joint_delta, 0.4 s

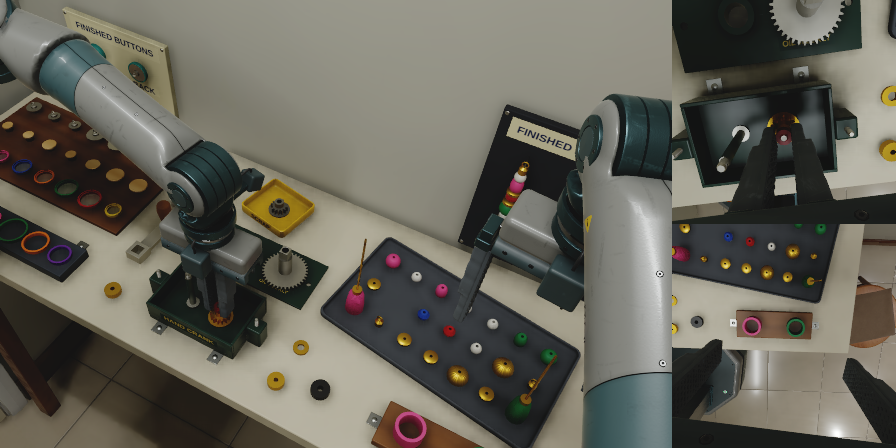R joints 143 58 -115 86 -64 113 -153, 523 -475 292, 0 0 -100, 0 -100 0, 128. L joints 113 6 -101 103 110 -77 99, 489 -80 48, 0 0 -100, 12 -99 0, 16. Torso joints 559. Camera 136 -456 822, 57 32 -76, 55 -83 7

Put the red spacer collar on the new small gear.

L498499498500498501500518
